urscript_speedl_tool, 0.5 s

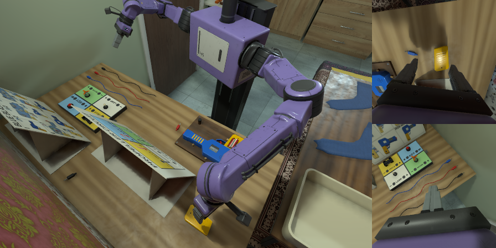R -370 500 946, -54 79 -30, -49 0 87, 0. L 77 603 156, 3 100 -2, -79 1 -61, 78. Base. Camera 707, 1 78 63, 100 -1 0

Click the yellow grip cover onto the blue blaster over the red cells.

speedl(in_tool([0.000, 0.000, 0.000, 0.00, 0.00, 0.00]), a=5) # right
rq_move(255) # right
speedl(in_tool([-0.012, 0.028, 0.079, 0.01, -0.03, -0.30]), a=5) # left
rq_move(42) # left
set_base([0.000, 0.000, 0.000])
